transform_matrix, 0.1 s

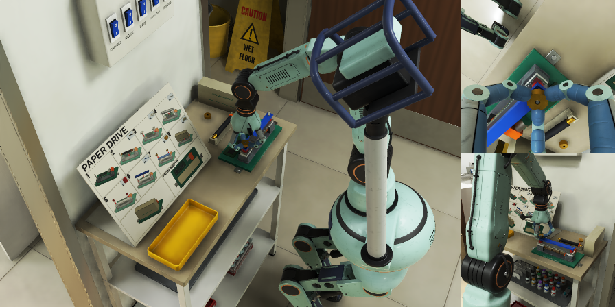R 357 4 81, 0 0 -100, 100 4 0, 20, tips 0 -18 131, 15 9 132, -16 9 132. Base. Camera -7 1120 1272, 24 -65 -72, -94 -34 0
matrix: -0.041 0.999 0.002 0.357 0.999 0.041 0.002 0.004 0.002 0.002 -1.000 0.081; gripper: 0.020; thumb: 0.000 -0.018 0.131; index: 0.015 0.009 0.132; middle: -0.016 0.009 0.132
base: 0.000 0.000 0.000

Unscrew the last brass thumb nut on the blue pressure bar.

matrix: -0.519 0.854 0.001 0.356 0.854 0.519 0.003 0.004 0.002 0.002 -1.000 0.082; gripper: 0.006; thumb: 0.000 -0.012 0.128; index: 0.005 0.003 0.125; middle: -0.005 0.003 0.125
